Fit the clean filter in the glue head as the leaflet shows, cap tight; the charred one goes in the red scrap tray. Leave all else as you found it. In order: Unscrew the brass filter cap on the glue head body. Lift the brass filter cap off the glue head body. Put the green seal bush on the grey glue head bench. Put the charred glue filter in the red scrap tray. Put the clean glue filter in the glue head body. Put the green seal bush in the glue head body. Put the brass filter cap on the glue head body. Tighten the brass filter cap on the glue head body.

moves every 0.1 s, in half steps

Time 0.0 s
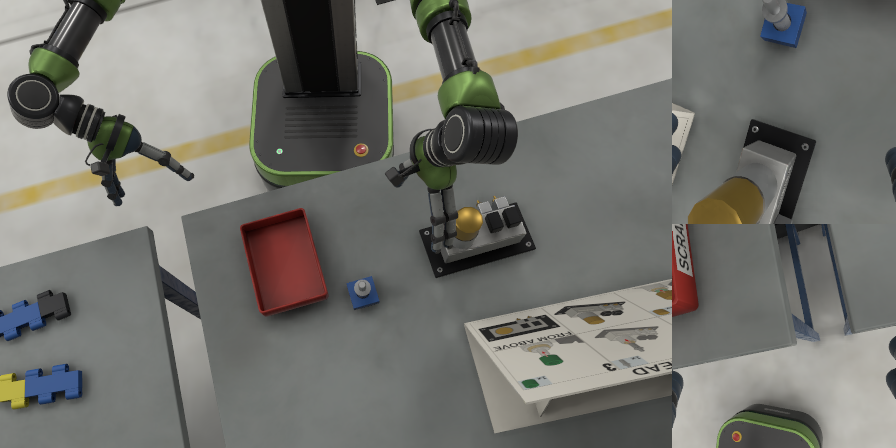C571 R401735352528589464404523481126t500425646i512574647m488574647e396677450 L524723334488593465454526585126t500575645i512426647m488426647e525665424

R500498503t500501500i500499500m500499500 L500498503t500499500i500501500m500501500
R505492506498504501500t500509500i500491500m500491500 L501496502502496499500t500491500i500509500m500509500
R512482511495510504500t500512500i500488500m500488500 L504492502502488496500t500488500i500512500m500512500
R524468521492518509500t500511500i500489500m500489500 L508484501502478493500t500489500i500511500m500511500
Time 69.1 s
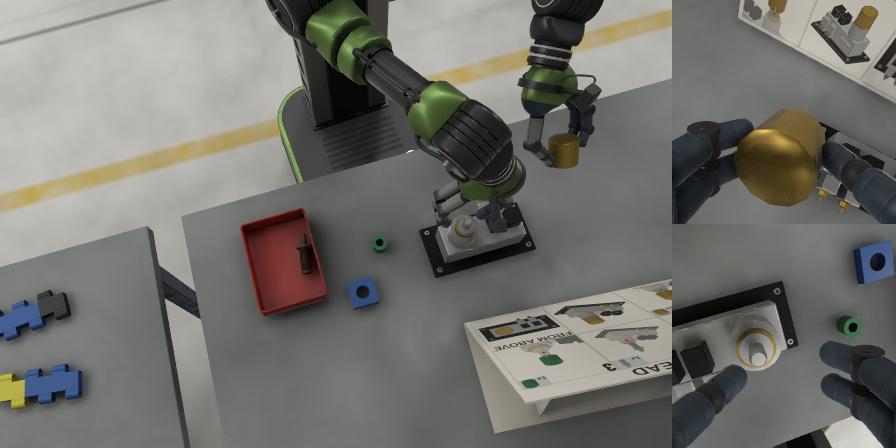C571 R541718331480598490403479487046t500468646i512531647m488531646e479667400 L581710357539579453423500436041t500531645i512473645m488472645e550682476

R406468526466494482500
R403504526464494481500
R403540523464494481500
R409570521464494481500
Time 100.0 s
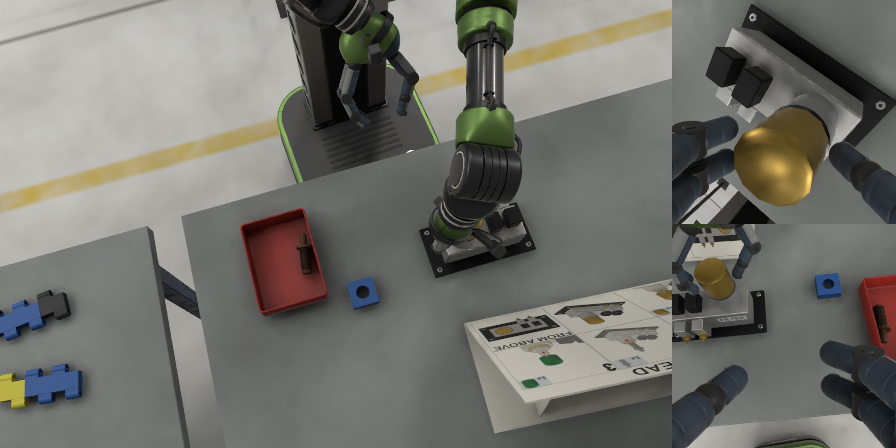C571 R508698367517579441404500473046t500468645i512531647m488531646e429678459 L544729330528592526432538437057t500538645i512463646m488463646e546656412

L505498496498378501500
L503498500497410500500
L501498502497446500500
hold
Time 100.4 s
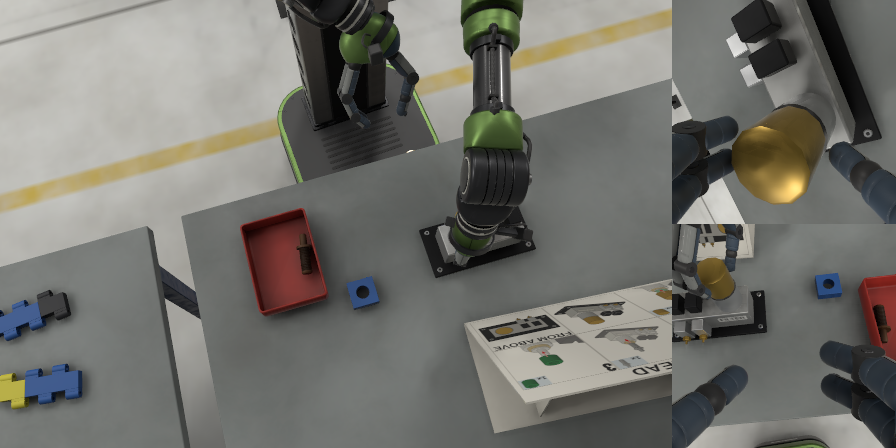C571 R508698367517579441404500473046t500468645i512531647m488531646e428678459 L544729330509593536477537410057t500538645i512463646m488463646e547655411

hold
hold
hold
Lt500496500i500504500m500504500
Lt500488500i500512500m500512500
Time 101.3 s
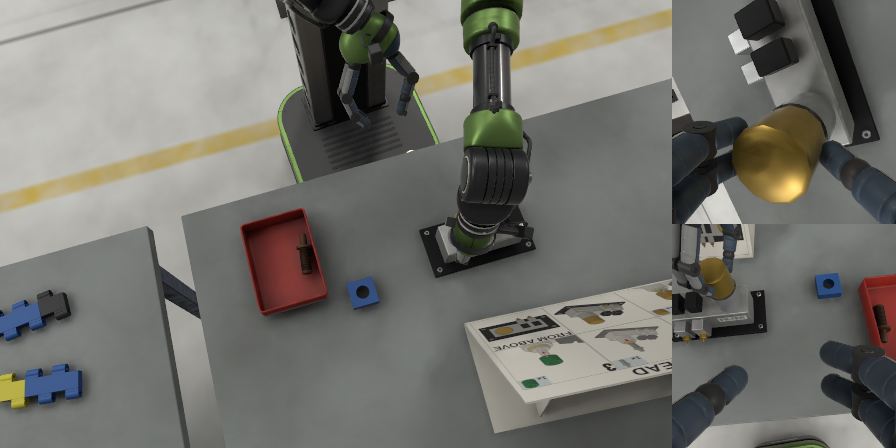C571 R508698367517579441404500473046t500468645i512531647m488531646e428678459 L544729330508593536480537409043t500530645i512470646m488470646e547655411

L500500503500504500500t500467486i500526492m500526492
L500498503500528500500t500469487i500525492m500525492
L497498505502558499500t500468487i500529491m500528491
L495496507502594499500t500468487
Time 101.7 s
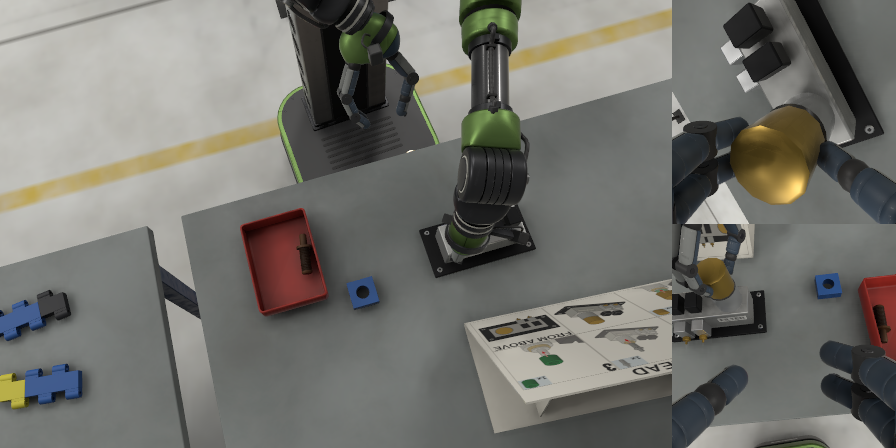C571 R508698367517579441404500473046t500468645i512531647m488531646e428678459 L544729330515593534464537414041t500528644i512470646m488470646e547655412

L494498508502622499500
L495498510501638502500
L496498511501646502500
L499498511501650502500
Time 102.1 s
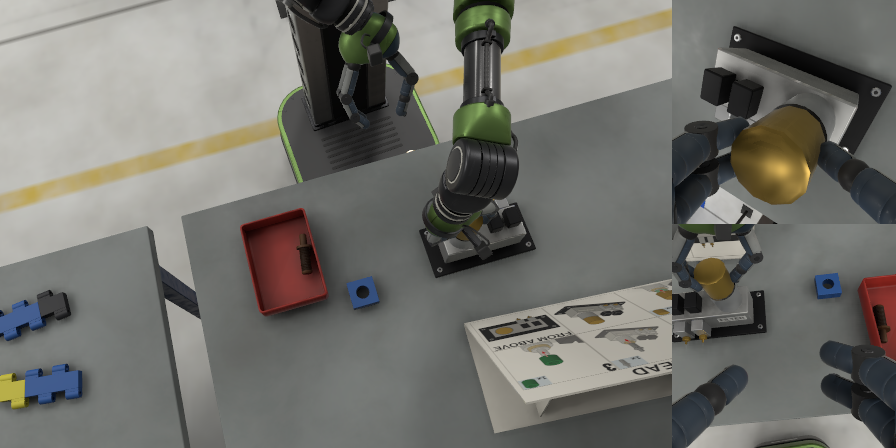C571 R508698367517579441404500473046t500468645i512531647m488531646e428678459 L544729331532593518420537453041t500528644i512470646m488471646e545658414

L499498511502650499500
L502498511502652499500
L504498510502650499500
L506498510502650499500
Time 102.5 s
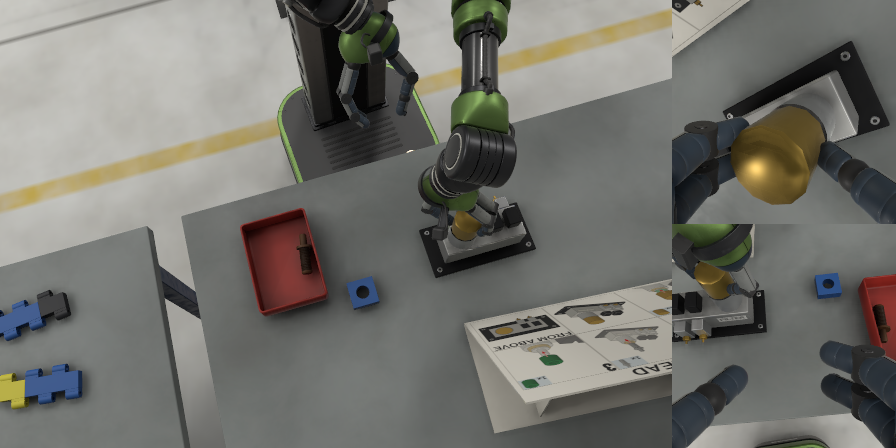C571 R508698367517579441404500473046t500468645i512531647m488531646e428678459 L544729331534593484415537537041t500528644i512470646m488471646e545662419

L508498509502650499500
L509498508502650499500
L510498505502650499500
L511498504500650497500
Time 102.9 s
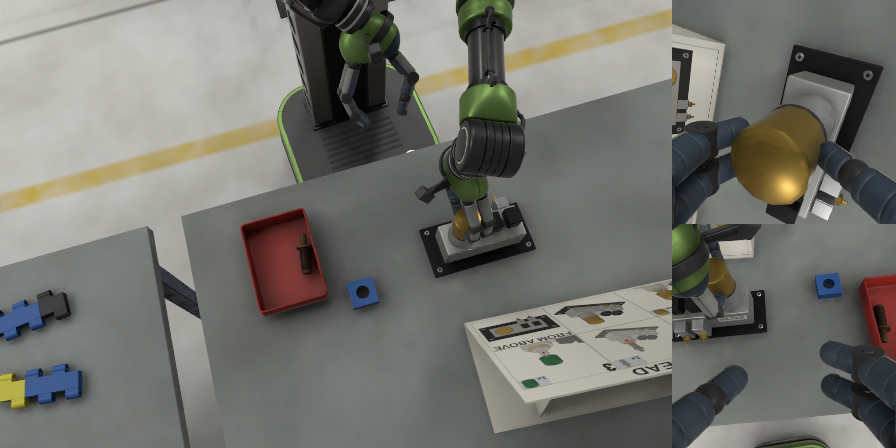C571 R508698367517579441404500473046t500468645i512531647m488531646e429678459 L544729332511593465470537588041t500528644i512471646m488471646e547664422

L511498501499650498500
L510498499499650498500
L510498496499650498500
L509498495499652498500
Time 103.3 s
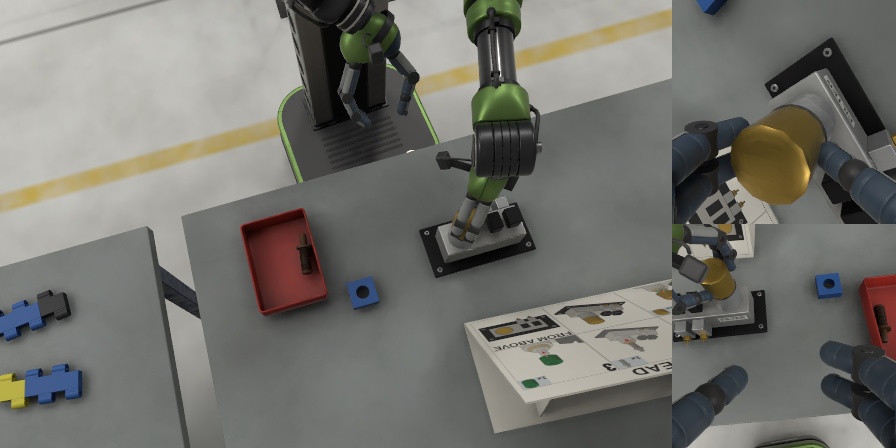C571 R508698367517579441404500473046t500468645i512531647m488531646e429678459 L545729332481593468544537582041t500528644i512470646m488471646e549664422

L508498493497652497500
L506498492497652497500
L503498492496652498500
L501498492497650500500
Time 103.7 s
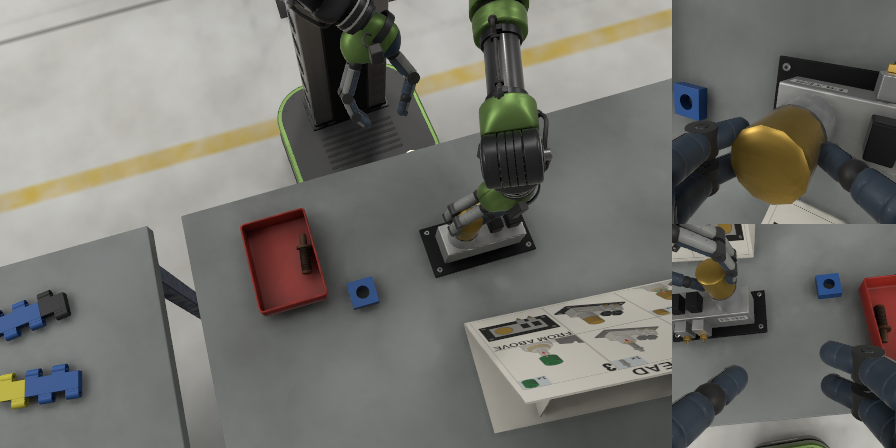C571 R508698367517579441404500473046t500468645i512531647m488531646e429678459 L546729331463593492590537521041t500528644i512470646m488471646e550661418

L501498492497650500500
L498498491497650500500
L496498493497652500500
L493498495498652501500
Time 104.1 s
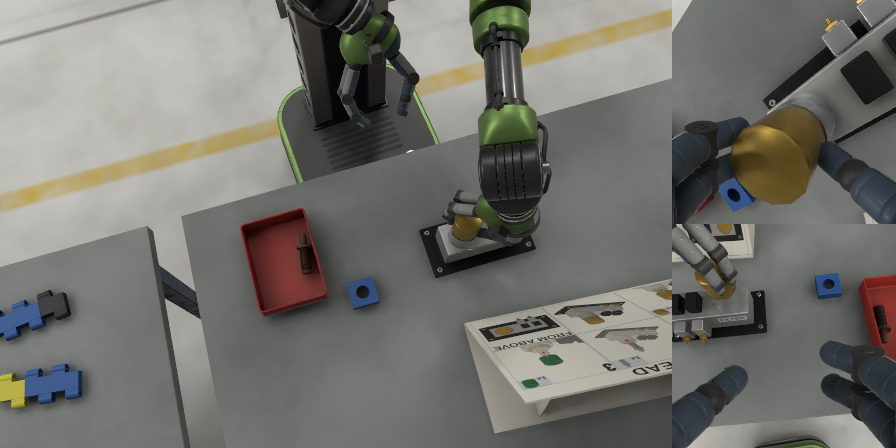C571 R508698367517579441404500473046t500468645i512531647m488531646e428678459 L545729331470593522577537448041t500528644i512470647m488471646e549658414

L493498495498648501500
L492498497498632501500
L493498498498610501500
L496498501498572501500
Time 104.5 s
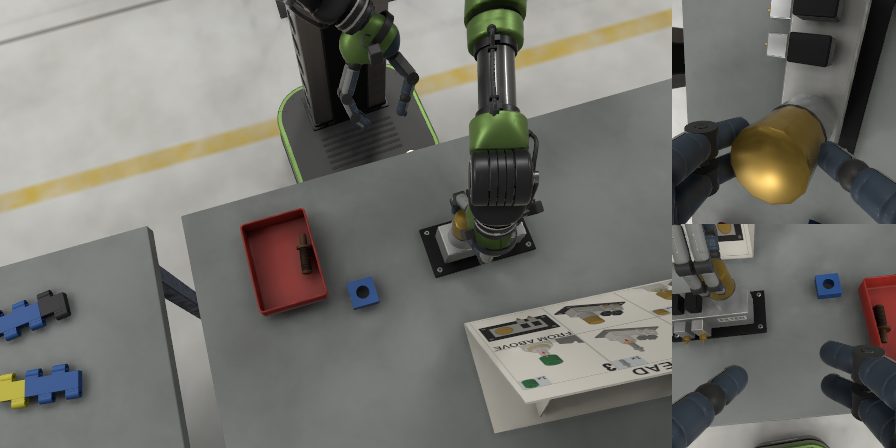C571 R508698367517579441404500473046t500468645i512531647m488531646e428677459 L545729330492593536524537410041t500528644i512470647m488471646e548655411

L498498501500538503500
hold
hold
hold
hold
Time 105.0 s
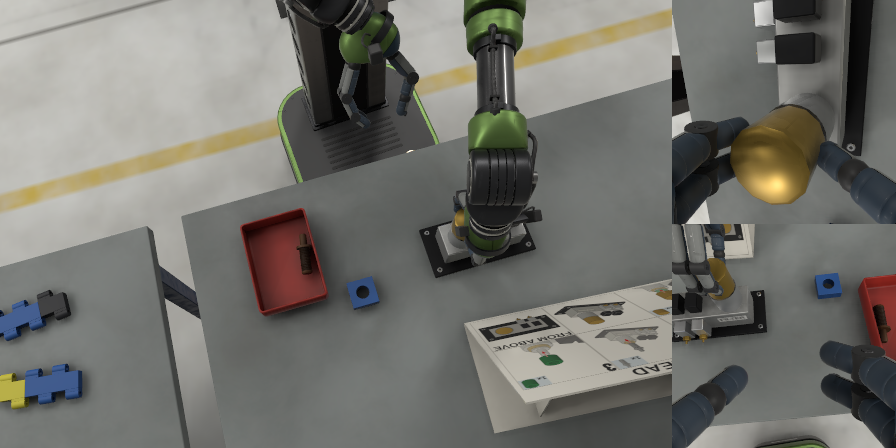C571 R508698367517579441404500473046t500468645i512531647m488531646e428678459 L545729330495593537514537408041t500528644i512470647m488470646e548655411

Lt500483495i500515496m500515496
Lt500501500i500501500m500501500
Lt500501500i500499500m500499500
Lt500502500i500498500m500498500
Lt500503500i500497500m500497500
L500498503t500506501i500495500m500495500
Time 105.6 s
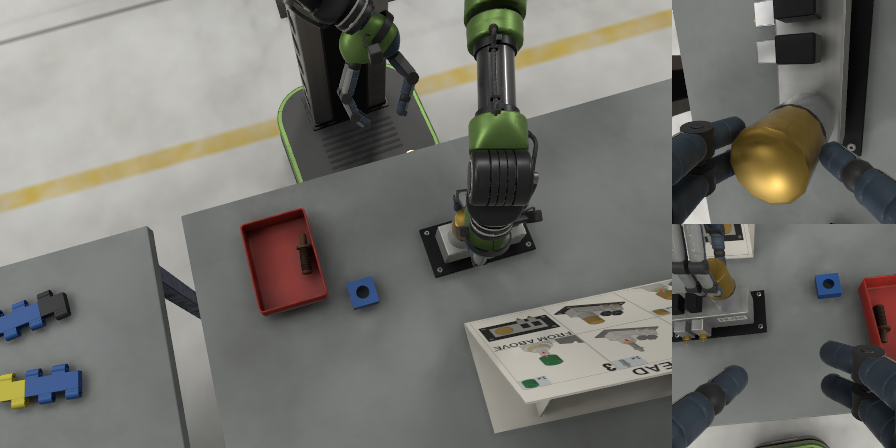C571 R508698367517579441404500473046t500468645i512531647m488531646e429678459 L545729330494593537514537408047t500532644i512467647m488467647e548655411

Lt500507501i500494500m500494500
Lt500504501i500497500m500496500
Lt500502500m500499500
hold
L501498502500488500500
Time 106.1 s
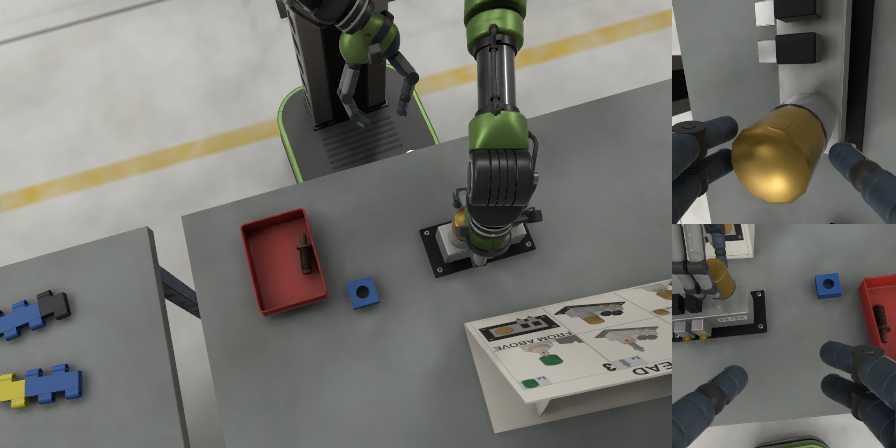C571 R508698367517579441404500473046t500468645i512531647m488531646e428678459 L545729330494593537514538408058t500538645i512463647m488463647e548655411

L503498503500466500500
L504498505500436500500
L505498506500408500500
L508498506500388500500
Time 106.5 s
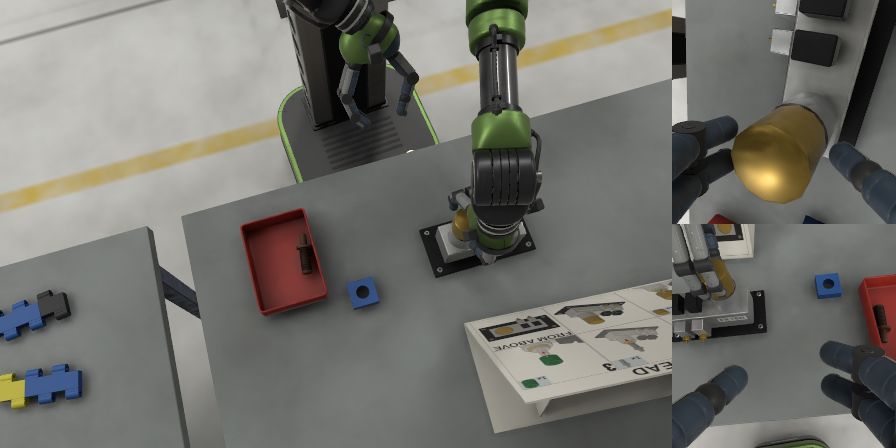C571 R508698367517579441404500473046t500468645i512531647m488531646e428678459 L545729330484593534539538416058t500538645i512463647m488463647e548655411

L508498506499378498500
L507500508499374498500
L504498507499372498500
L504498510500372500500
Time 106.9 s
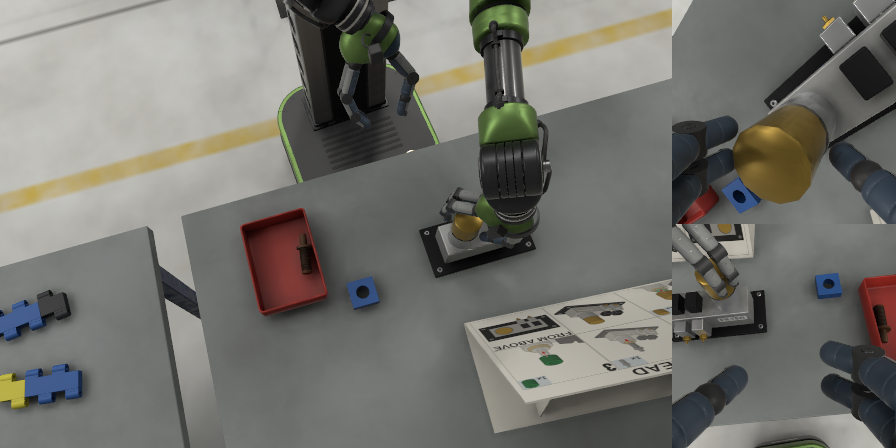C571 R508698367517579441404500473046t500468645i512531647m488531646e428678459 L545729331466593516583537460058t500538645i512463647m488463647e549658415

L502498509500372500500
L502500509502382499500
L501500507502396499500
L501498507502424499500
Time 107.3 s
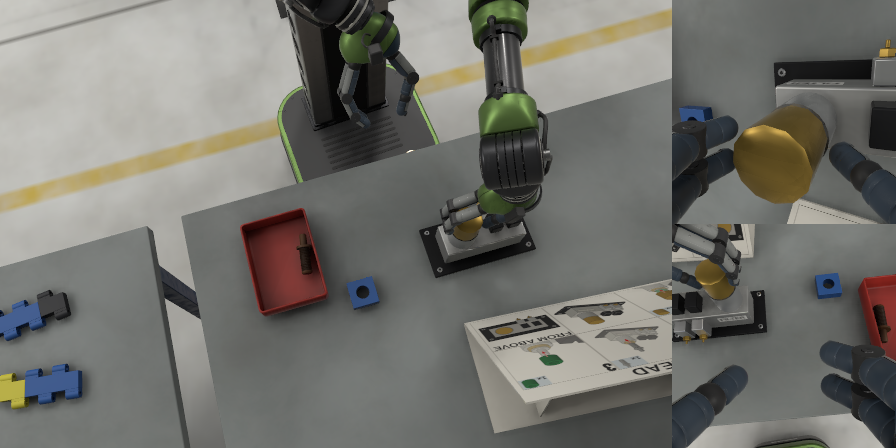C571 R508698367517579441404500473046t500468645i512531647m488531646e429678459 L545729331464593492591537520058t500538645i512463647m488463647e550661418

L501498504500454500500
hold
hold
hold
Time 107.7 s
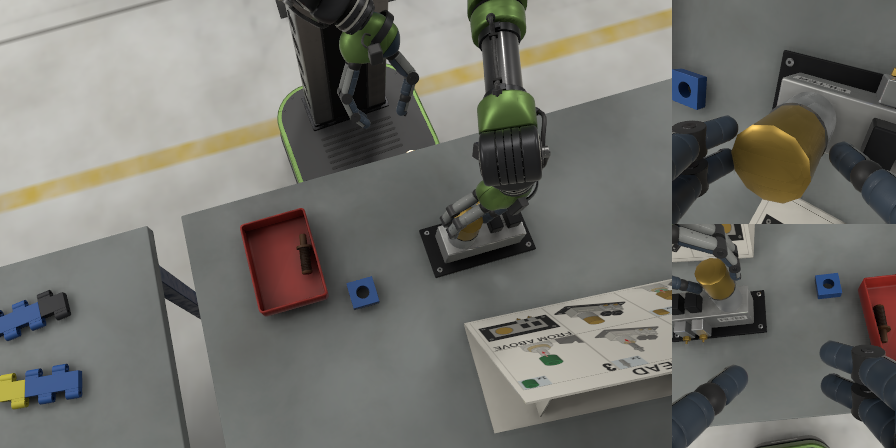C571 R508698367517579441404500473046t500468645i512531647m488531646e429678459 L545729331466593485585537538058t500538645i512463647m488463647e549662419

hold
Lt500496501i500504500m500504500
Lt500488501i500512500m500512500
Lt500488500i500512500m500512500
Lt500496499i500503499m500503499
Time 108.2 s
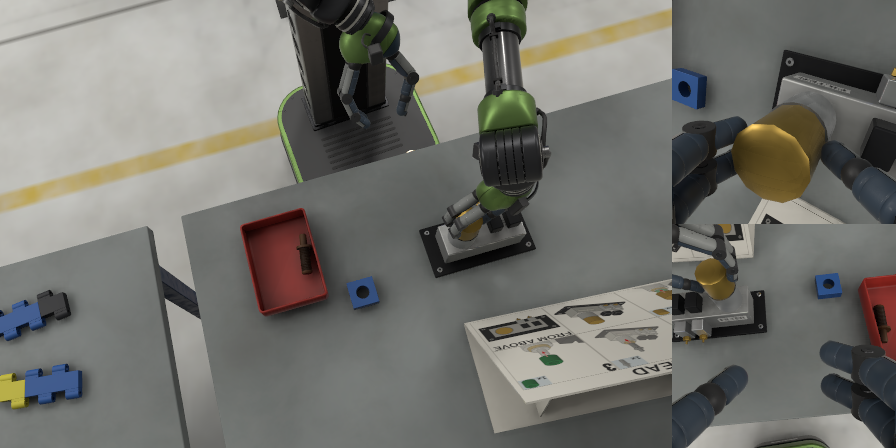C571 R508698367517579441404500473046t500468645i512531647m488531646e429678459 L546729331466593485585537538045t500532646i512469647m488469647e550662419

Lt500484495i500511497m500511497
L500500503t500472488i500521493m500521493
L500498503500504500500t500466485i500526491m500526491
L500498500500526500500t500468486
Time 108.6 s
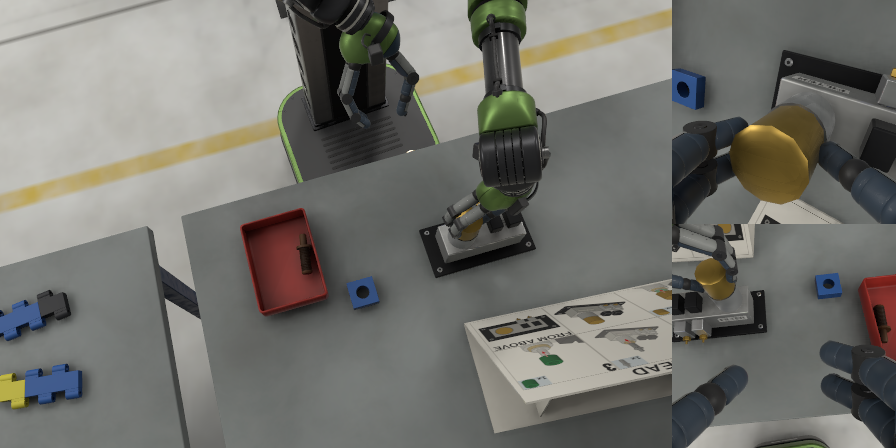C571 R508698367517579441404500473046t500468645i512531647m488531646e429678459 L546729331466593485585537538042t500529644i512470646m488470646e549662419

L499496498500552500500t500468487i500528491m500529491
L500496497498584501500
L499496496498606501500
L499496496498608501500
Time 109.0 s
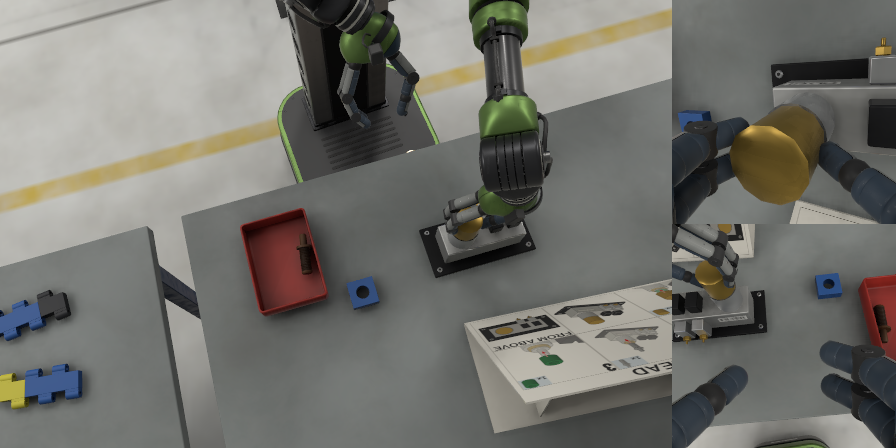C571 R508698367517579441404500473046t500468645i512531647m488531646e429678459 L546729331463593496592537511042t500529644i512470646m488470646e550660417

L499496496498598501500
L497496497498584501500
L499496498498572501500
L499496498498566501500
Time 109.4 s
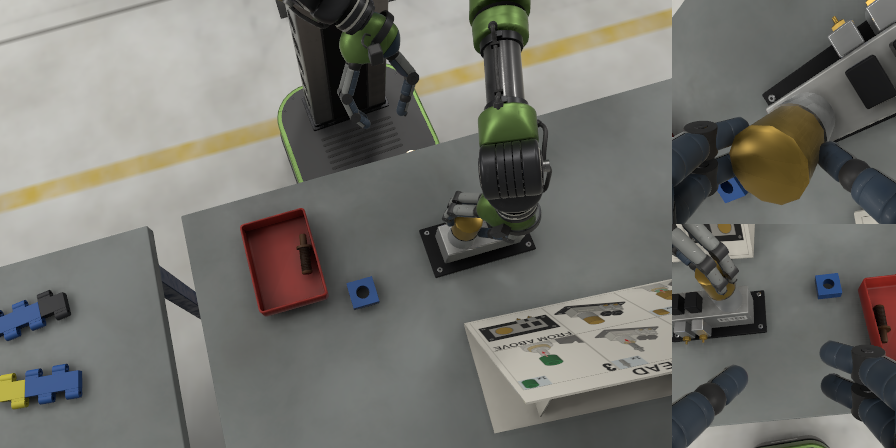C571 R508698367517579441404500473046t500468645i512531647m488531646e428678459 L545729330467593517583537458042t500529644i512470646m488470646e549658414

L497496500498564501500
L497496500500564500500
L497496500501560502500
L498496501500544503500
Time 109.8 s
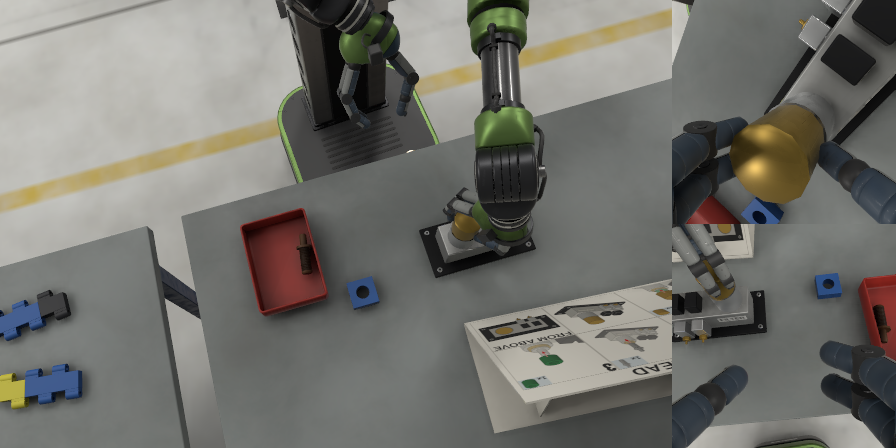C571 R508698367517579441404500473046t500468645i512531647m488531646e428678459 L545729330475593527564537433041t500529644i512470647m488471646e549656412

L501498504500526503500
Li500530490m500526491
L505498506
hold
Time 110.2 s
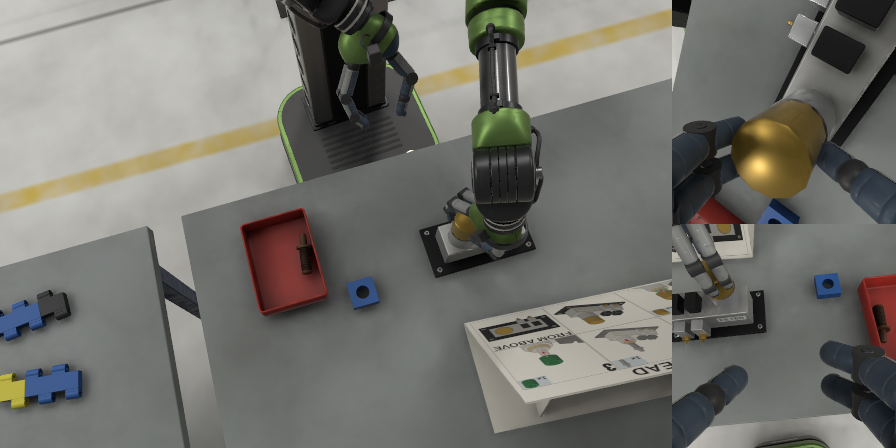C571 R508698367517579441404500473046t500468645i512531647m488531646e428678459 L544729330478593529557536427040t500528644i512469647m488472646e548656412

hold
Lt500484495i500516496m500513496
L505498506501504502500t500501500i500501500m500501500
Lt500501500i500499500m500499500
Lt500502500i500498500m500498500
Lt500503500i500497500m500497500
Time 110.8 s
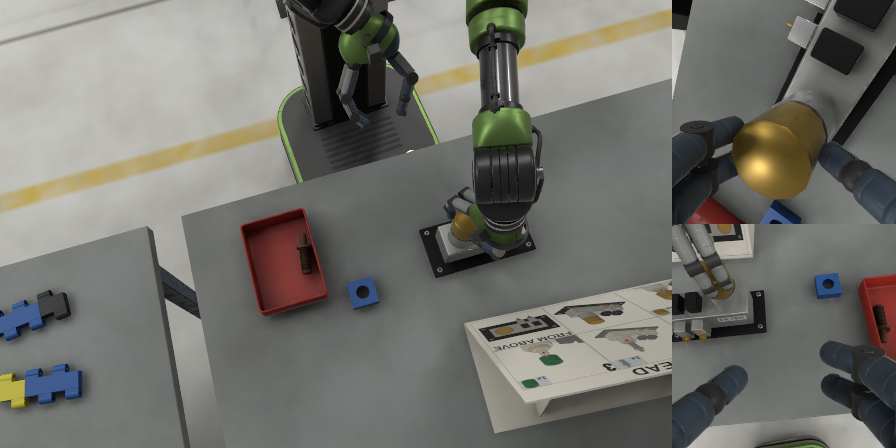C571 R508698367517579441404500473046t500468645i512531647m488531646e428678459 L545729330478593529556537426045t500530644i512467647m488470647e548656412

Lt500508501i500493500m500491500
Lt500511501i500493499m500489499
Lt500508501i500495499m500491499
Lm500497500
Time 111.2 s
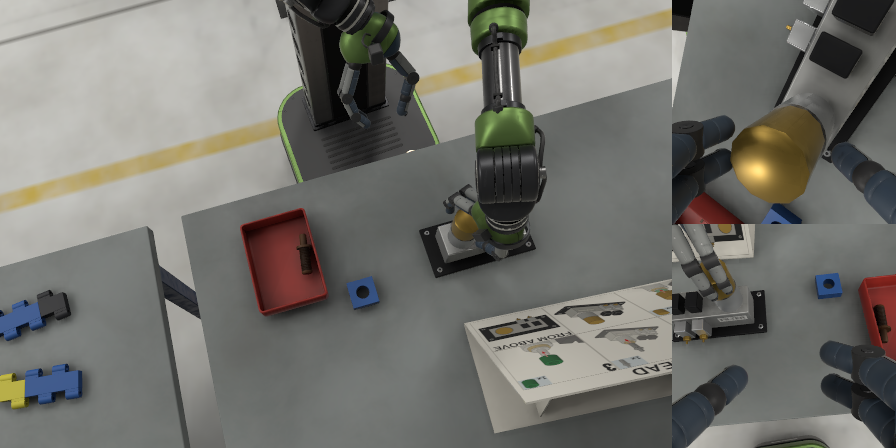C571 R508698367517579441404500473046t500468645i512531647m488531646e429678459 L545729330478593530556537426063t500540645i512460647m488460646e549656412

hold
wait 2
L500486503
L500462503
L500432516
